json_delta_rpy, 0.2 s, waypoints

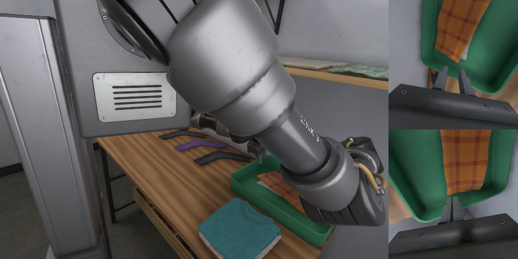R 622 -148 97, 29 5 -96, 89 34 29, 2. L 558 98 136, 38 15 -92, -85 -33 -40, 26. Base. Camera 16 -485 585, 34 85 -41, 94 -35 5

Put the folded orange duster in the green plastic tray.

{"right": {"position": {"x": 1.5, "y": -3.2, "z": -29.3}, "rotation": {"roll": -1.3, "pitch": 3.6, "yaw": 0.0}, "grip": 0.00}, "left": {"position": {"x": 0.0, "y": 0.0, "z": 0.1}}}
